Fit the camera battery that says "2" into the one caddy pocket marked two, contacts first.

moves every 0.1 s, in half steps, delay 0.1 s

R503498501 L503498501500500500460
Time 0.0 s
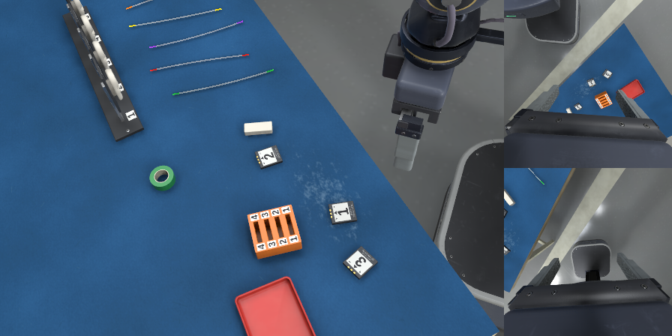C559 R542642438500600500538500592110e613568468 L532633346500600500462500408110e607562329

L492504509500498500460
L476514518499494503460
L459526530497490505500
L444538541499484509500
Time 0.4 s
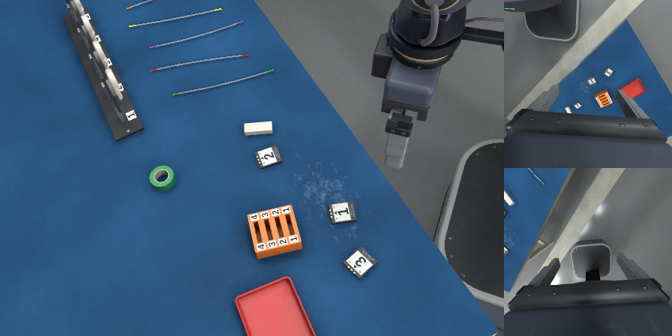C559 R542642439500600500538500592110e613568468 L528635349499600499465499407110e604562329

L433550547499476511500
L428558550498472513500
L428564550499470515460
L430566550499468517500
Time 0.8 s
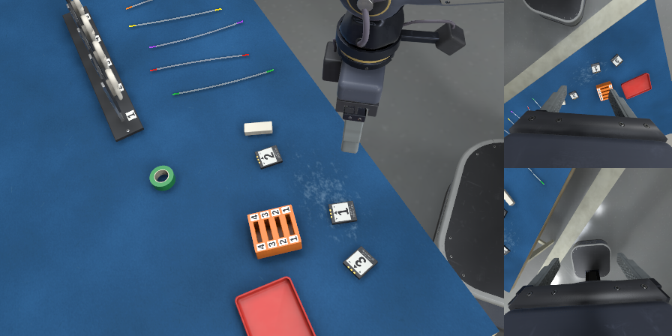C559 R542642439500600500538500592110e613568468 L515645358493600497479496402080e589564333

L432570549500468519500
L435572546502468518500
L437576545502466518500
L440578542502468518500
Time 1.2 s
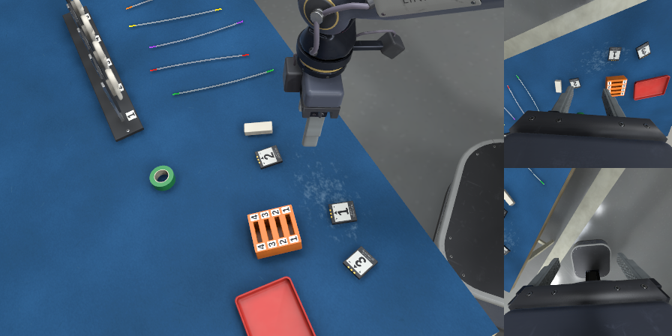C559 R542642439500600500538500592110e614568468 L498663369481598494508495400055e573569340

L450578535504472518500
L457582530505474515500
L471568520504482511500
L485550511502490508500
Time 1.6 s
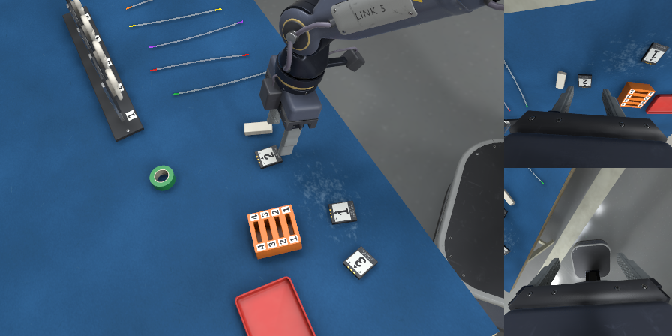C559 R542642439500600500538500592110e614568468 L487681377473596491528499404055e559576351

L495528504
L501510502
hold
hold
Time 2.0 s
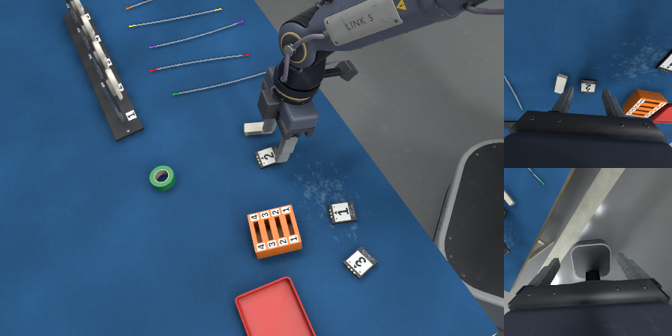C559 R542642439500600500538500592110e614568468 L486687378471595491531500405055e555579355

L502498499
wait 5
L504496501
hold
hold
L502500499
L502510499498500501500
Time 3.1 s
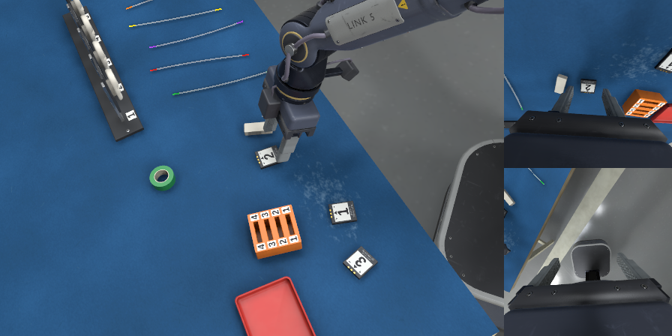C559 R542642439500600500538500592110e614568468 L486686378471595491531500405055e556579355

L502520499
L503528501
L503528501
L503520501
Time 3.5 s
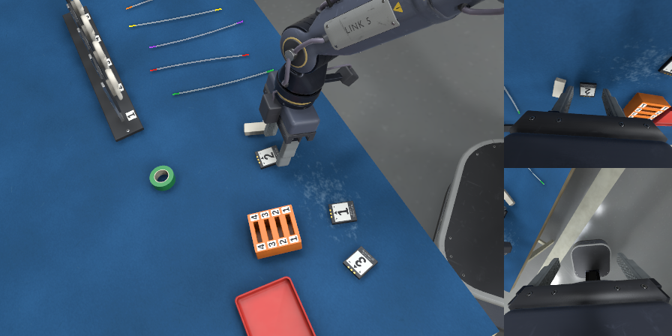C559 R542642439500600500538500592110e614568468 L486689378470595490531500405055e554581357

L502510499
L502506499
L502504499
hold
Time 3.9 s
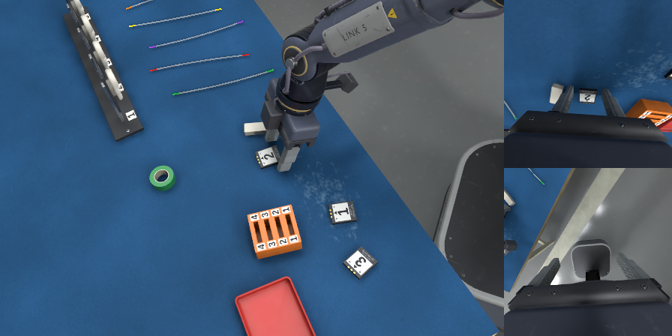C559 R542642439500600500538500592110e614568468 L486694378471595490531500405055e552582358

hold
L502500499500500500468
hold
hold
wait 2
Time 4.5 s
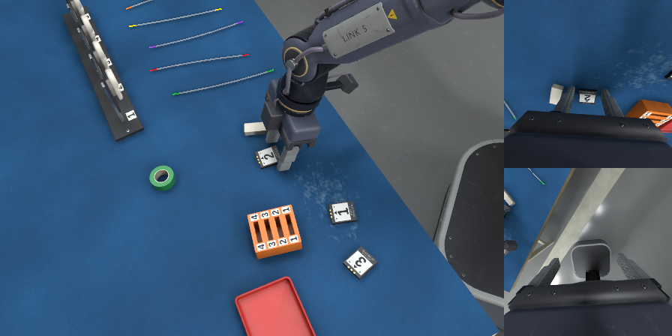C559 R542642439500600500538500592110e614568468 L486694378470595491531500405043e552582358

hold
hold
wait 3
L501478497503494503500
L501454491511484509500
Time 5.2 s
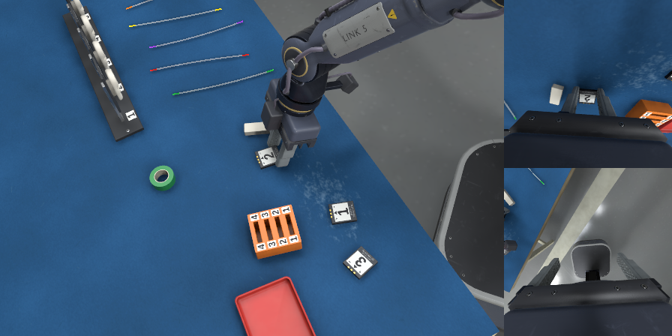C559 R542642439500600500538500592110e614568468 L486694378470595491531500405034e552582358

L503444482529466518500
L504448473543450524500
L502454468550442526500
L502464466554440525500
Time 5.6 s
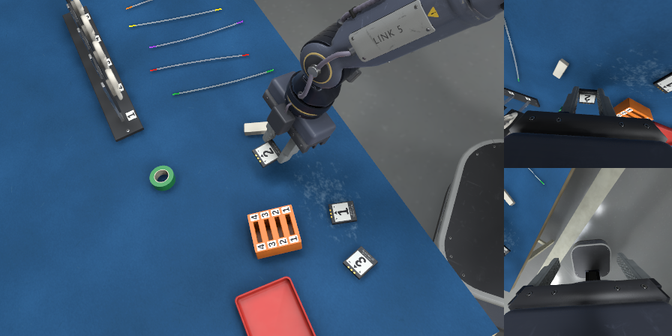C559 R542642439500600500538500592110e614568468 L486683373458591503555528421034e561575352

L503470463555438522500
L502476461556438518500
L502480461557438515500
L502482461557440515500
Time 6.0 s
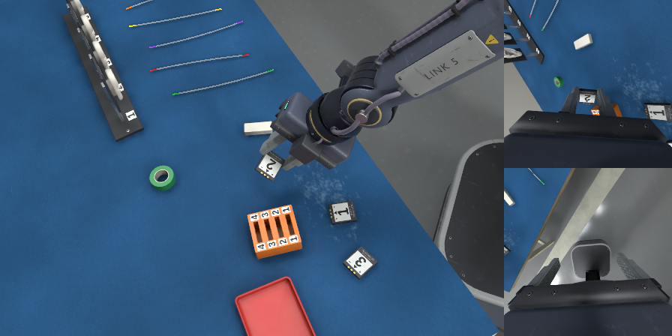C559 R542642439500600500538500592110e614568468 L486677365440579515574562474034e569570345

L502484461559438515500e509502468
L502486461559440513500e504504472
L502490461559440515500e498508475
L504492461559438515500e493510479
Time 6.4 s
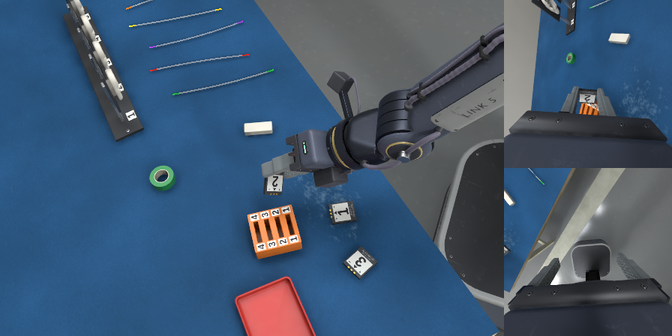C559 R542642439500600500538500592110e614568468 L487674356425564515565567537034e572570338

L503494463560440517500e486514483
L502496461560440519500e477518486
L503500463557442522500
L502500468556442524500
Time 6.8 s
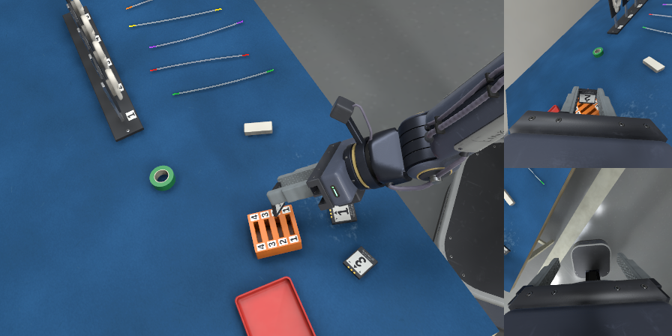C559 R542642439500600500538500592110e614568468 L487673348413549504528543586034e569573334

L502502472555446527500
L503506476550452526500
L503514482536464520500
L503518491521480512500
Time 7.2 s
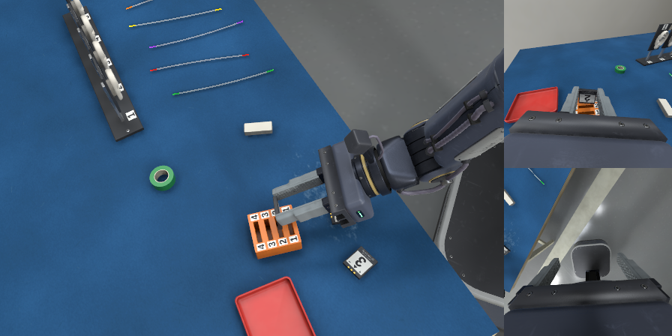C559 R542642439500600500538500592110e614568468 L487675341407534485486506599034e560580332

L501510497509492508500e480524490
Le493514485
L502498499
L503498501500500500500
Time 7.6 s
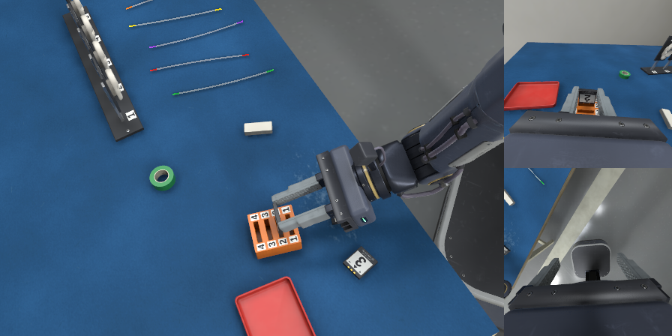C559 R542642438500600500538500592110e614568468 L487677341407531481480500598034e556585330

hold
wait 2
L502500499
L502504499500498500500
L500506500
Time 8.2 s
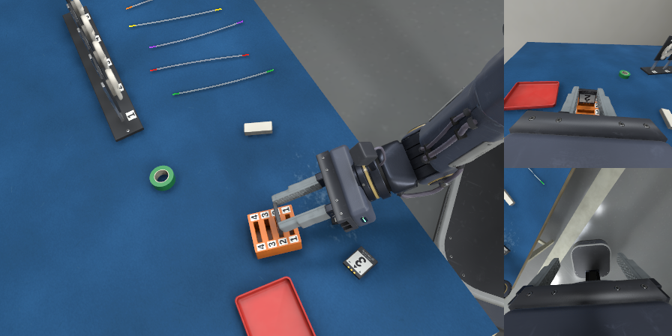C559 R542642439500600500538500592110e614568468 L487677341407531481480499598034e555585330

L501506502
L503504501
L503504501
L503504501
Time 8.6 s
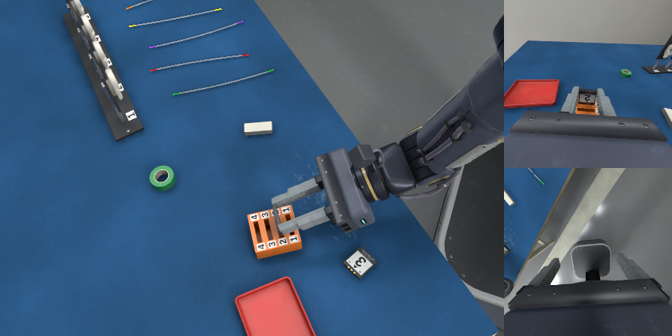C559 R542642439500600500538500592110e614568468 L487679341407531480479499598034e554586330

L503504501
L502506499
L502508499e494512489
L503508501e493516485
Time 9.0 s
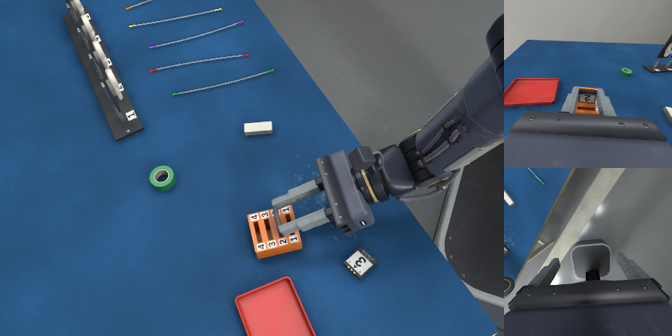C559 R542642439500600500538500592110e614568468 L487680341407531480479499598034e553588330

L503508501e493514485
L503508501e493514490
L502508499
L502508499
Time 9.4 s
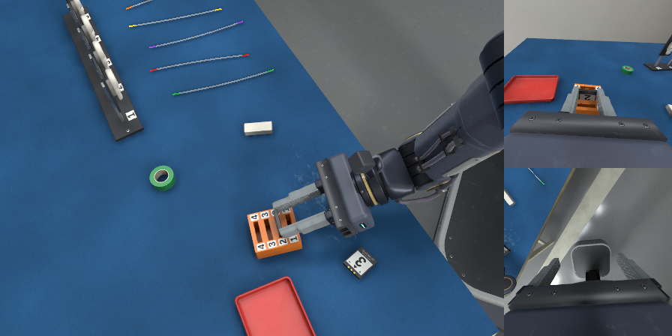C559 R542642438500600500538500592110e614568468 L487683341407531480479499598034e551591327

L503508501
L503506501
L503504501
hold
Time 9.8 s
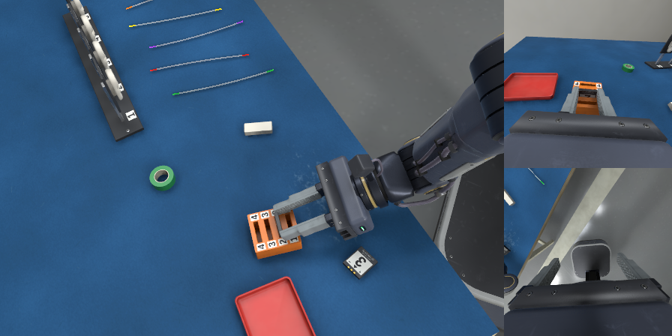C559 R542642439500600500538500592110e614568468 L487685341407531480479499598034e550593327

hold
L502500499500500500515
hold
hold
hold
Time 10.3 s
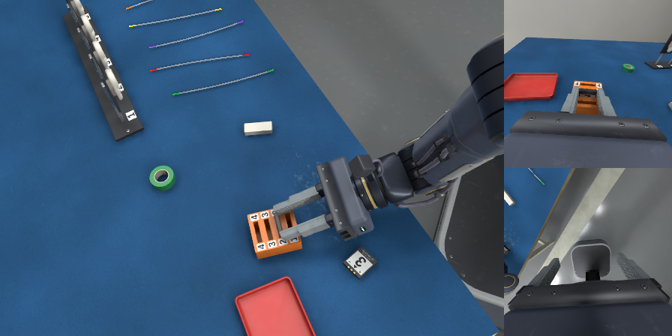C559 R542642439500600500538500592110e614568468 L487685341407531480479500598039e549593327

hold
L503498501
L505488503
L511472503
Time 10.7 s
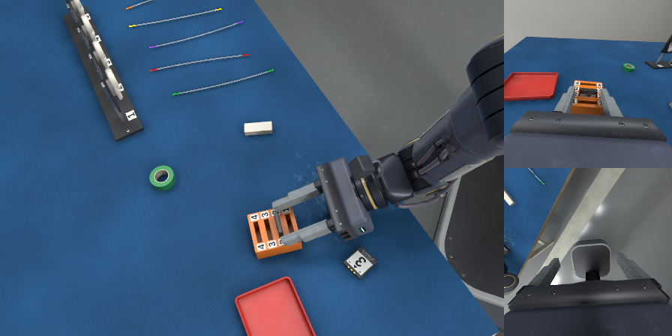C559 R542642439500600500538500592110e614568468 L487685340407531480479500598049e549594327

L520454504
L528440508
L532432509
L534432508
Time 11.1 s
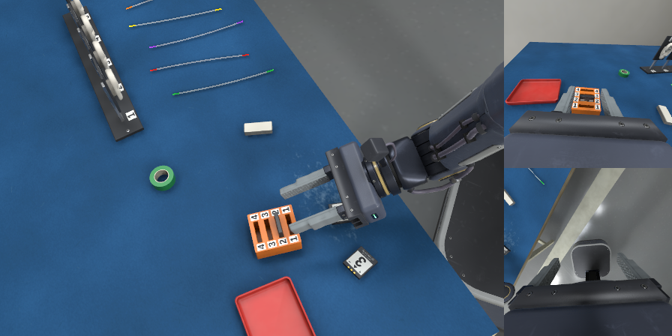C559 R542642439500600500538500592110e614568468 L491675342407531480479500598049e557585327

L532442507
L525456507
L516472503
L507488502
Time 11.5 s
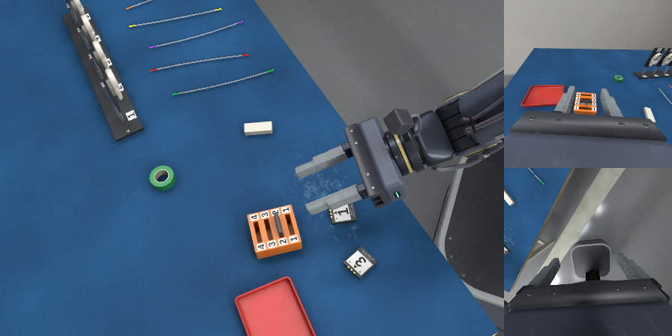C559 R542642439500600500538500592110e613568468 L497664343407531480479499598049e570575328

hold
hold
hold
hold
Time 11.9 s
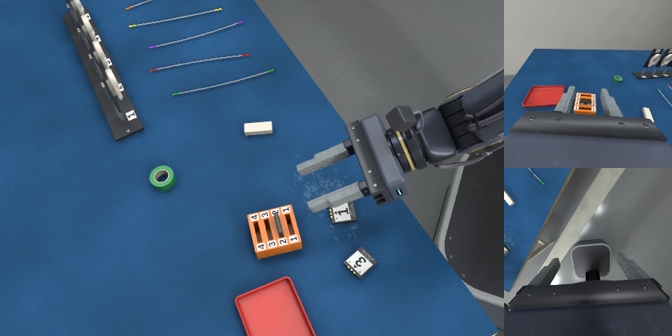C559 R542642439500600500538500592110e613568468 L498663343407531480479500598049e571574328

hold
hold
hold
hold
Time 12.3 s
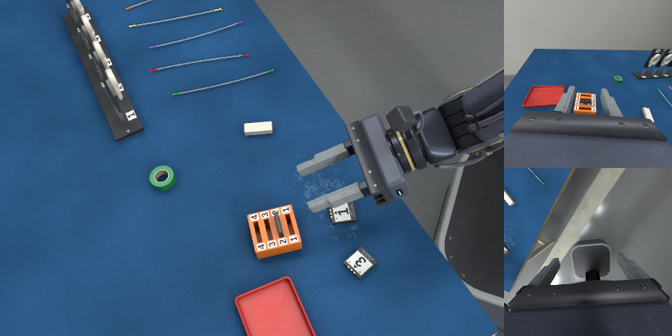C559 R542642439500600500538500592110e614568468 L498663343407531480479500598049e571574328

done
